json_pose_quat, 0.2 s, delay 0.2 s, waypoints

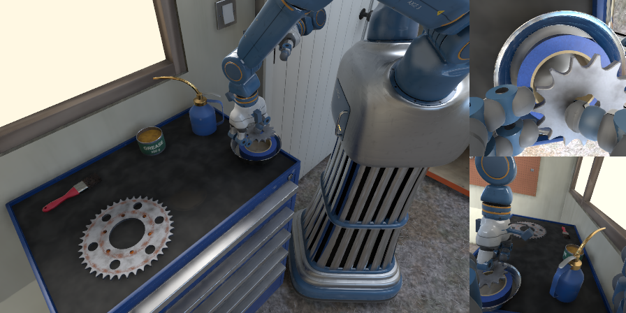R 413 -51 247, 69 72 -7, 72 -68 12, 115, tips 0 -72 116, 15 70 117, -15 70 117. L 461 165 91, -8 -7 -99, -74 -66 10, 21, tips 0 25 108, 16 -19 109, -15 -19 110. Camera 453 798 618, 7 -72 -70, -100 -4 -5
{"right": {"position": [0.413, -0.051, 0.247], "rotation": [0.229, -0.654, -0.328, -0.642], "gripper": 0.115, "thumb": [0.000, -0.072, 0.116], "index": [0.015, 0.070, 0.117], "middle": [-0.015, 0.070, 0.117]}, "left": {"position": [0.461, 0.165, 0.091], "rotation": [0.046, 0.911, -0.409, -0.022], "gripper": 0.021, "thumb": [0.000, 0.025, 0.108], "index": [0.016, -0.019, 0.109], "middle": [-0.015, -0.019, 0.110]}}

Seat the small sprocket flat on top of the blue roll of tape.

{"right": {"position": [0.412, -0.051, 0.247]}, "left": {"position": [0.462, 0.167, 0.064], "rotation": [0.047, 0.911, -0.409, -0.022], "gripper": 0.007, "thumb": [0.000, 0.009, 0.096], "index": [0.014, -0.007, 0.101], "middle": [-0.014, -0.007, 0.102]}}
